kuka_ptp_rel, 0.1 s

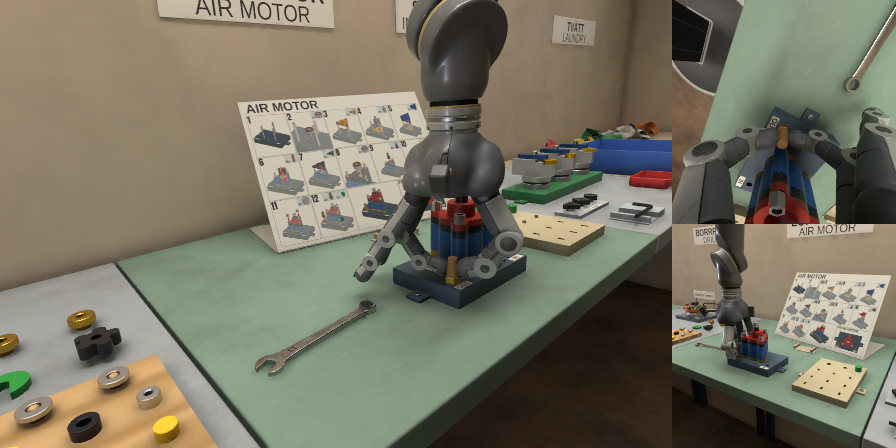R joints 12 52 16 126 -78 15 43, 448 26 36, 0 0 -100, 90 43 0, 8, tips 0 -18 158, 30 108 170, 0 13 159, -30 107 170. Torso joints 938. Base. Camera 160 424 250, 76 -58 -28, -62 -78 -7

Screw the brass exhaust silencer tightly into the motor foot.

PTP_REL {A1 -0.97, A2 -0.19, A3 -0.94, A4 -0.03, A5 1.59, A6 -0.69, A7 5.33}
GRIP(0.0)
SET_ring({ring_x 0.0, ring_y -2.7, ring_z 0.5})
